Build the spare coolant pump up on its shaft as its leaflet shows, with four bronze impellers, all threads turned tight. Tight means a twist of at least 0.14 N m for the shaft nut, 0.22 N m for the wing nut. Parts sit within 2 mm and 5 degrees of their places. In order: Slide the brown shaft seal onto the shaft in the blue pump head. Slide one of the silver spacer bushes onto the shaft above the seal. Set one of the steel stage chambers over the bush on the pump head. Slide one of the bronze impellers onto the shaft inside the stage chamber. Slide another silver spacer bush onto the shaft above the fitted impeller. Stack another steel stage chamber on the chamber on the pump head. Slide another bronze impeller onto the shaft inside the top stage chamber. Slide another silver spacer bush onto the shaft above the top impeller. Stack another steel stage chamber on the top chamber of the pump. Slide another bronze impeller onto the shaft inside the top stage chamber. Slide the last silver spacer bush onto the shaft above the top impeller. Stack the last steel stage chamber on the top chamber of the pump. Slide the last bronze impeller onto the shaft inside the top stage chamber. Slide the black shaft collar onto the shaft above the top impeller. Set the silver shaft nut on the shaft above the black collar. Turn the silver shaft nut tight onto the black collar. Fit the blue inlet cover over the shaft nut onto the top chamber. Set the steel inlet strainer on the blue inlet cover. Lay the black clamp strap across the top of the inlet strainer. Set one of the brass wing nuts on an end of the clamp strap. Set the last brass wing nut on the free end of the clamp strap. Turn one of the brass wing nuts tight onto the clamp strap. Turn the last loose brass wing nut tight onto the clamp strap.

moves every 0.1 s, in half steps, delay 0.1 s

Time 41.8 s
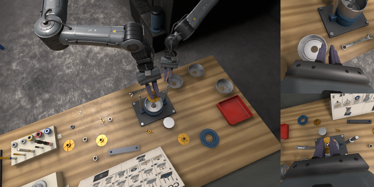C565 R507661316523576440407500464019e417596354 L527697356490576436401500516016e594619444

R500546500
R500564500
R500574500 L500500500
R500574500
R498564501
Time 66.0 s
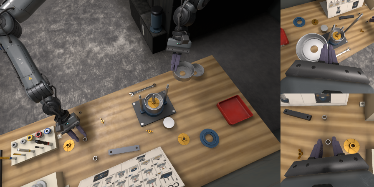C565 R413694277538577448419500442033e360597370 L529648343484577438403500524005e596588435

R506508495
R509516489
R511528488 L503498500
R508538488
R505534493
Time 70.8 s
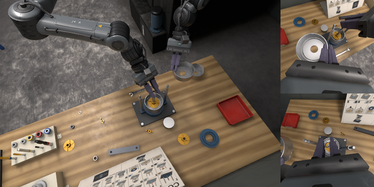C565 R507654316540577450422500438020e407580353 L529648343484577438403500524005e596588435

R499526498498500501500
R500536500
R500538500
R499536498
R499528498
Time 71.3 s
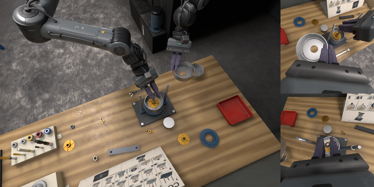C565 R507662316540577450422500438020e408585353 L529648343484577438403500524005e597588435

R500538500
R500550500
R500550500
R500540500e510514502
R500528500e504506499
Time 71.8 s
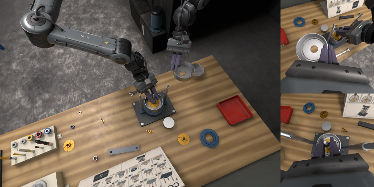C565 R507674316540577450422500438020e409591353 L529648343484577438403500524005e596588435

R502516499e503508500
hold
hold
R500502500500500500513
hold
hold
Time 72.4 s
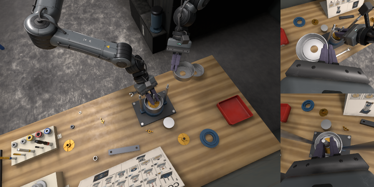C565 R507676316540576449422500438020e410592353 L529648343484577438403500524005e596588435

hold
hold
hold
R500496500
R494488505
R488480513 L499498498
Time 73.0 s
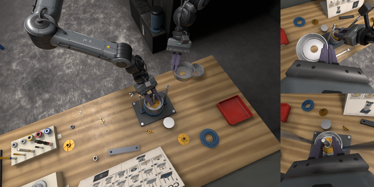C565 R507676317540577450422500438033e409592353 L529648343484577438403500524005e596588435

R475470526 L492496499
R462466538500502500500 L484494500
R443484544500504500500 L467492499
R426504540500506500500 L452490499500498497500
R413516512501510502500 L434488496
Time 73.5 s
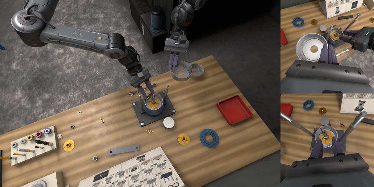C565 R496671326539576449421500439033e396589354 L524647343484577438403500524005e593587430

R406522483501514502500e432500516 L424486494499498498500
R407522461500514500500e430502523 L421488488
R407522450500514500500e427506523 L421490481
R405522444500516500500e434504525 L425494467
R404520443500516500500e441500527 L433498455
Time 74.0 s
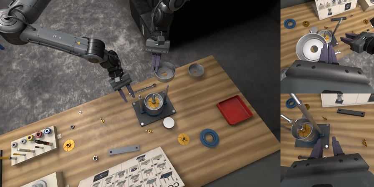C565 R473676320533577445414500449033e380590358 L505645340486577438403500523005e581586417

R407520443500516500500 L449504444
R408520445500516500500 L466510439500502500500
R406520446500514500500 L488510442
R406520446500514500500 L501508449499502498500
R406522446500516500500 L509508461
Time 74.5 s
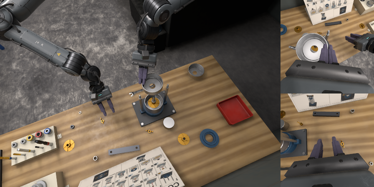C565 R447681304524577441407500462033e366591366 L493646325485577438403500524005e566587407

R407520443499516498500e477500517 L509508474
R405520444499516498500 L507506486
R406518446500516500500 L503506495
R406520446500516500500 L502504499
R406520446500516500500 L502502499
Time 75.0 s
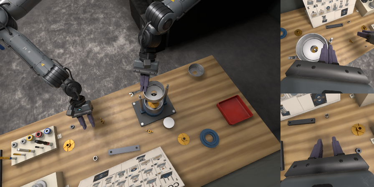C565 R421687288515577438403500477033e359592370 L494649319485577438403500524005e565588406

R408518447498516501500
R412518449498514501500
R427516457500512500500
R443512467500510500500e511506491
R462506477e509500492 Le502496499
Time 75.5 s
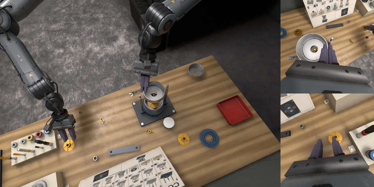C565 R397693274506577436400500490033e359595371 L494650319485577438403500524005e565588406

R477502485500504500500
R488502495
R497502497
hold
L500498500
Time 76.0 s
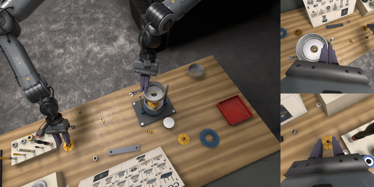C565 R391694271504577436400500494033e360596370 L494650319485577438403500524005e565588406

L500500500
R502504496500504500500 L500512500
R502510490500508500500 L500526500
R503520485500510500500 L500548500
R499530483498512501500 L500566500
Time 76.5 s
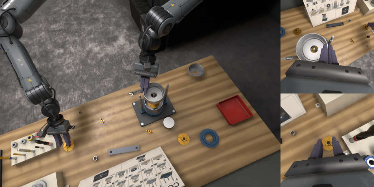C565 R391696268501577436400500499033e364597368 L494656319485577438403501524005e564591406

R499528490 L501570502
R499520496500504500500 L501562502
R497510497 L500542500
L499524498
L500514500
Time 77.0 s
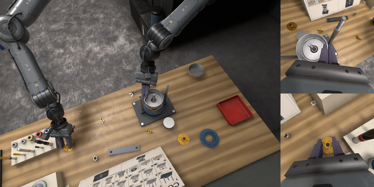C565 R391701267498577436400500503033e367601366 L494670319485577438403500524005e563599407

L500512500
hold
L500500500
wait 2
R500500500500500500467 L500500500500500500511
hold
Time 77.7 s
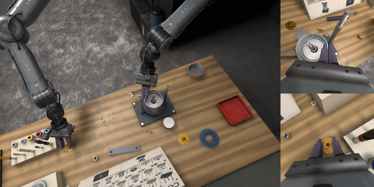C565 R391701267498577436400500503033e367601366 L494672319485577438403500524005e563600407

hold
hold
hold
hold
R502492499 L500494500
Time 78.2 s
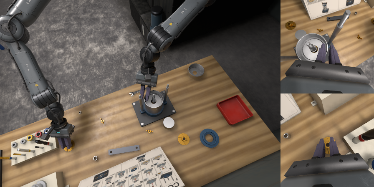C565 R391701267498577436400500503019e367601366 L494672319485577438403500524016e563600407

R503480500 L500486500
R510468502 L501474502
R525458505500498500500 L504462505
R552454511500494500500 L510462512
R577454516500492500500 L519476526e529480512
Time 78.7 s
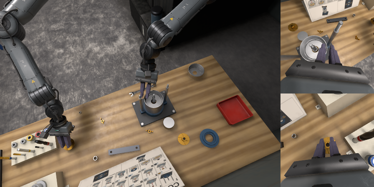C565 R397692268499576436400500500019e364596367 L495665320485577438403500524016e565596408

R591458520500492500500 L534494542
R596460523500492500500 L547508555500498500500
R598458522500490500500e521480485 L556518560
R596460520500490500500e528478481 L562524560500498500500
R595458522502492499500 L568528558500496500500
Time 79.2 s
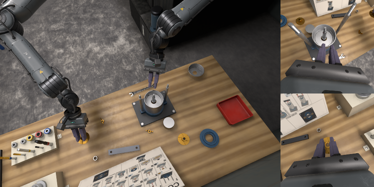C565 R420681274504576435400500493019e367592365 L506666333485577437403501523016e577596415

R595458522502492499500 L569530557
R596460523500490500500 L569530557500498500500
R595458522500490500500 L570530554500498500500
R595458522500490500500 L570532554500498500500
R595460522500490500500e551478477 L570532554500498500500
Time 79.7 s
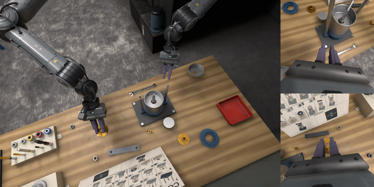C565 R447670281510577436401500484019e377588360 L525674349487576437402501521016e594599433

R596460523500492500500 L570532554501496502500
R596460526500492500500 L571530552
R596462526500490500500 L570530554500498500500e532500578
R596462526500490500500 L570530554e527498577
R596464529500492500500 L567528551500498500500e521498574
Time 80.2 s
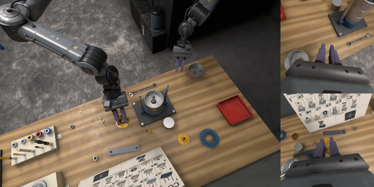C565 R476658289517576438403500474019e396582354 L546684366488577437402500518016e606600459

R595466534500492500500 L564528548500498500500e517496569
R593472541500492500500 L554524541500498500500
R590474550500492500500 L541520533500498500500
R576480558500492500500 L531514524
R560488567500494500500e542490503 L520510514
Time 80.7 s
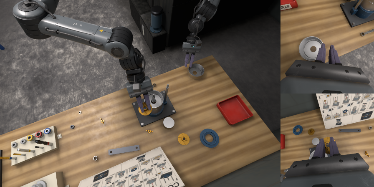C565 R498651300521576439405500468019e411580353 L559689376490577437401500516016e609600472

R539496567500496500500e535488501 L509504508
R522502557500496500500e520492502
R511506541e510504499 L500500500
R504508523
R503506513
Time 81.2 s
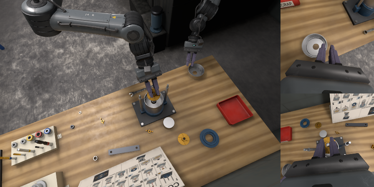C565 R506651315523576440407500464019e419579354 L561690377490577437401500516016e609599475

R501506504
hold
hold
hold
R500510500 L498506491
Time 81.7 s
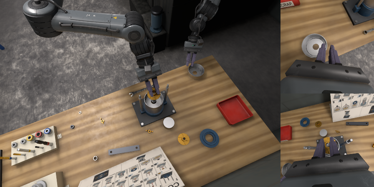C565 R507652316523576440407500464019e419579354 L561690377490577437401500516016e609599475

R500522500 L497512484500498500500
R500534500 L497526481
R500538500 L497536484
R500534500 L499534493
R500526500 L499522498
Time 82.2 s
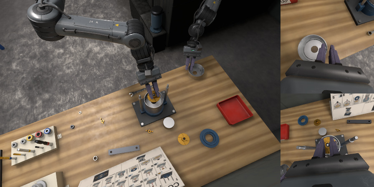C565 R506660316523576440407500464019e420583353 L561696373490577437401500516016e608602470

R501530502
R500540500 L500502500
R500538500
R500530500
R500522500
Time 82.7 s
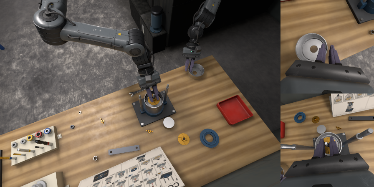C565 R507670316523576440407500464019e420589353 L560699374490577437401500515016e608604469

R500512500
R500506500
hold
hold
R500500500501500502514 L500500500500500500484
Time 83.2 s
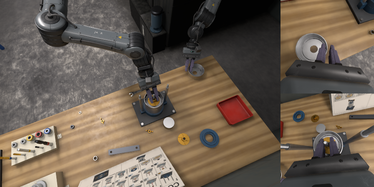C565 R507671316523576440407500464019e421590354 L560698374490577437401500515016e608604469

hold
R500500500500500500500
hold
hold
hold
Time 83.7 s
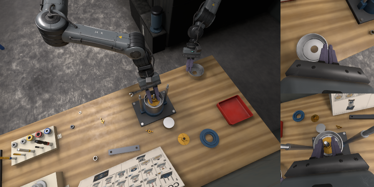C565 R507671316523577440407500464033e421590354 L561698374490577436401500515006e608604469

R498498501 L500500500
R495490507 L500494500
R493480516 L500482500
R488466532e490476498 L498464494
R480458541 L494452490499502498500
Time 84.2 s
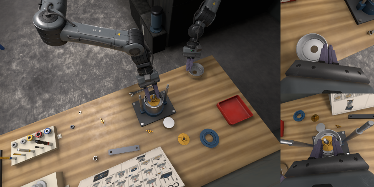C565 R505668319523577440407500464033e420589353 L560696374490577437401500515006e608603470

R463472534 L480446480
R449494520 L466444469500502500500
R430510494500502500500 L458440460500504500500
R416520472500504500500 L457436455499504498500e490478448
R411528455500506500500 L455436457499504498500e490472445
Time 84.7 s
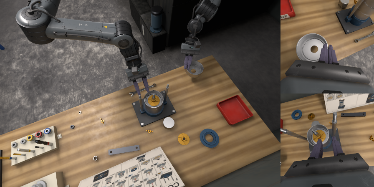C565 R489666322522577439406500466033e404586353 L551679365488577437402500518006e607597462

R414532445500508500500 L455436457
R419532435500508500500 L458436457500504500500
R423532429500508500500e444504514 L458436457499504498500
R428532425500508500500 L457438455499504498500
R431530422500508500500 L456438458
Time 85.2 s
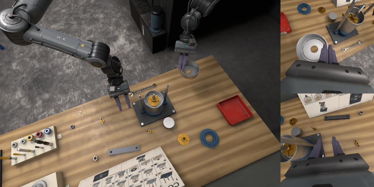C565 R469674306518577438404500472033e389588356 L540664354486577437402500521006e604592450

R434532422500508500500 L460442463499504498500
R437532420500508500500 L466448466
R438532419500508500500 L472460474
R438530419499508498500 L479466478499502498500
R438530419499508498500 L485478486
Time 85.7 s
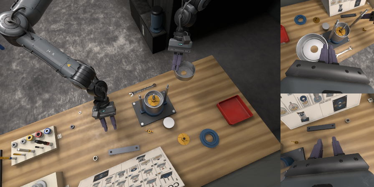C565 R449683281512577437402500481033e382593358 L530650345485577438403500524006e597584436

R438532419500508500500e517516496 L492484491
R442530420500508500500e532518491 L496492495
R445528423500508500500
R454524437500506500500
R464520452500506500500
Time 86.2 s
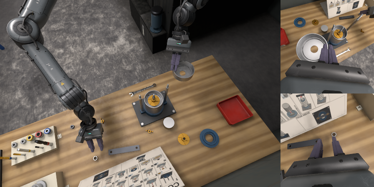C565 R433692260508577437401500488033e390599356 L529648343485576437403500524006e596583435

R477512467
R486508478
R494502490
hold
hold
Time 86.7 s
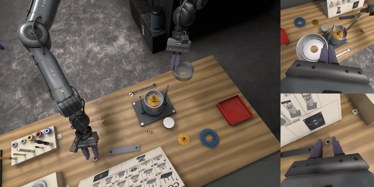C565 R430693254507577437401500489033e394602356 L529648343485576437403500524006e596583435

hold
R501508492
R503518485
R504530483
R504538486
R501532492498502501500
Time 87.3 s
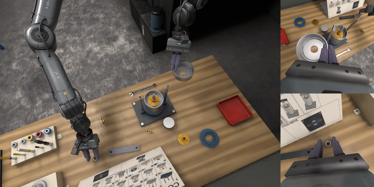C565 R430697252507577437401500489033e399606356 L529648343485576437403500524006e596583435

R500520497
R499510498
hold
hold
hold
